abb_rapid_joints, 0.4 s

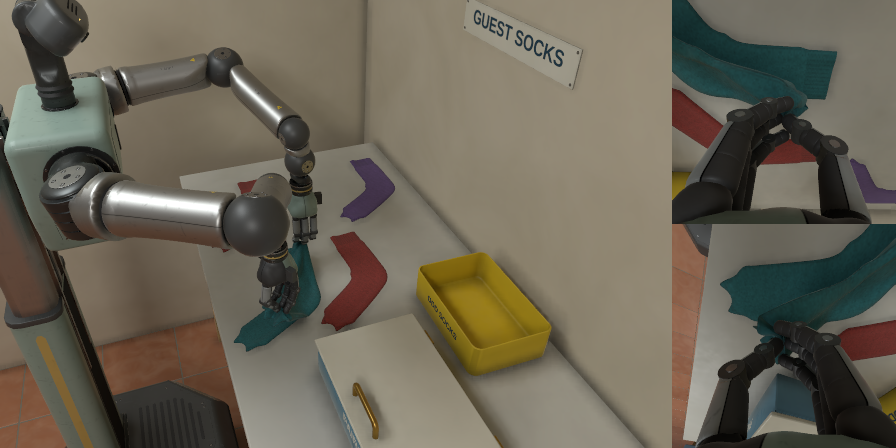R joints 103 46 -120 126 -68 -5 136, 411 -217 98, 1 1 -100, 86 50 1, 0, tips 0 -10 145, 23 -2 145, 0 8 148, -23 -2 145. L joints 96 8 -112 83 -69 9 71, 541 11 99, -1 0 -100, 7 100 0, 0, tips 0 7 144, 23 1 145, 0 -9 149, -23 1 145. Torso joints 761. Base. Camera 211 -1166 1017, 28 76 -58, 94 -34 -1
T_ROB_R: MoveAbsJ [102.6,45.7,-119.8,125.6,-67.6,-5.1,136.4], vmax, fine, tool0;
T_ROB_R: g_MoveTo 0.0;
T_ROB_R: Set_thumb [0.0,-9.7,145.1];
T_ROB_R: Set_index [23.0,-1.6,145.0];
T_ROB_R: Set_middle [0.0,7.8,148.4];
T_ROB_R: Set_ring [-23.0,-1.6,145.0];
T_ROB_L: MoveAbsJ [96.4,8.0,-112.1,83.2,-69.5,9.1,71.3], vmax, fine, tool0;
T_ROB_L: g_MoveTo 0.0;
T_ROB_L: Set_thumb [0.0,6.7,144.1];
T_ROB_L: Set_index [23.0,1.3,144.9];
T_ROB_L: Set_middle [0.0,-8.8,149.3];
T_ROB_L: Set_ring [-23.0,1.3,145.0];
Set_torso [760.6];
Set_base [0.0,0.0,0.0];

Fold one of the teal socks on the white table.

T_ROB_R: MoveAbsJ [96.6,42.5,-122.0,126.0,-64.5,-12.3,139.3], vmax, fine, tool0;
T_ROB_R: Set_thumb [0.0,-0.9,141.4];
T_ROB_R: Set_index [23.0,-1.0,145.1];
T_ROB_R: Set_middle [0.0,-2.6,144.3];
T_ROB_R: Set_ring [-23.0,-1.9,144.9];
T_ROB_L: MoveAbsJ [92.2,10.9,-113.5,88.0,-66.6,3.2,73.0], vmax, fine, tool0;
T_ROB_L: Set_thumb [0.0,0.5,141.8];
T_ROB_L: Set_index [23.0,1.4,144.9];
T_ROB_L: Set_middle [0.0,1.7,145.2];
T_ROB_L: Set_ring [-23.0,1.4,145.0];
Set_torso [759.2];
Set_base [0.1,0.1,0.0];
